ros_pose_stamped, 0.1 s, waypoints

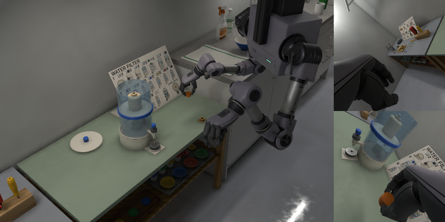R 308 -338 206, -2 -6 -100, 96 -27 0, 23, tips 15 27 124, 22 65 125, 5 64 124, -12 43 56, -28 40 51. L 494 360 437, 25 26 -93, -97 -1 -26, 24, tips 15 -27 124, 22 -67 126, 5 -66 125, -11 -40 66, -27 -38 59. Base. Camera 945 1213 1245, -25 -78 -57, -95 33 -3
right_pose: {position: {x: 0.3085, y: -0.3377, z: 0.2065}, orientation: {x: 0.796, y: 0.605, z: -0.024, w: 0.018}}
right_gripper: {position: 0.0232}
right_thumb: {thumb_x: 0.0149, thumb_y: 0.0267, thumb_z: 0.1240}
right_index: {index_x: 0.0221, index_y: 0.0654, index_z: 0.1254}
right_middle: {middle_x: 0.0050, middle_y: 0.0644, middle_z: 0.1245}
right_ring: {ring_x: -0.0118, ring_y: 0.0427, ring_z: 0.0556}
right_little: {little_x: -0.0277, little_y: 0.0399, little_z: 0.0511}
left_pose: {position: {x: 0.4944, y: 0.3602, z: 0.4370}, orientation: {x: -0.710, y: 0.680, z: -0.001, w: 0.184}}
left_gripper: {position: 0.0244}
left_thumb: {thumb_x: 0.0150, thumb_y: -0.0269, thumb_z: 0.1245}
left_index: {index_x: 0.0222, index_y: -0.0666, index_z: 0.1258}
left_middle: {middle_x: 0.0050, middle_y: -0.0661, middle_z: 0.1252}
left_ring: {ring_x: -0.0113, ring_y: -0.0403, ring_z: 0.0659}
left_little: {little_x: -0.0271, little_y: -0.0378, little_z: 0.0594}
base: {forward: 0.0000, left: 0.0000, turn_left: 0.000}

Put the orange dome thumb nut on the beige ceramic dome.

right_pose: {position: {x: 0.4186, y: -0.3206, z: 0.3083}, orientation: {x: 0.681, y: 0.731, z: -0.029, w: 0.024}}
right_gripper: {position: 0.0082}
right_thumb: {thumb_x: 0.0169, thumb_y: 0.0408, thumb_z: 0.1200}
right_index: {index_x: 0.0211, index_y: 0.0564, index_z: 0.1225}
right_middle: {middle_x: 0.0050, middle_y: 0.0593, middle_z: 0.1225}
right_ring: {ring_x: -0.0116, ring_y: 0.0427, ring_z: 0.0555}
right_little: {little_x: -0.0275, little_y: 0.0400, little_z: 0.0511}
left_pose: {position: {x: 0.4943, y: 0.3601, z: 0.4371}, orientation: {x: -0.710, y: 0.680, z: 0.001, w: 0.184}}
left_gripper: {position: 0.0245}
left_thumb: {thumb_x: 0.0151, thumb_y: -0.0270, thumb_z: 0.1245}
left_index: {index_x: 0.0223, index_y: -0.0667, index_z: 0.1258}
left_middle: {middle_x: 0.0050, middle_y: -0.0662, middle_z: 0.1251}
left_ring: {ring_x: -0.0114, ring_y: -0.0405, ring_z: 0.0655}
left_little: {little_x: -0.0273, little_y: -0.0377, little_z: 0.0595}
base: {forward: 0.0001, left: 0.0001, turn_left: 0.000}
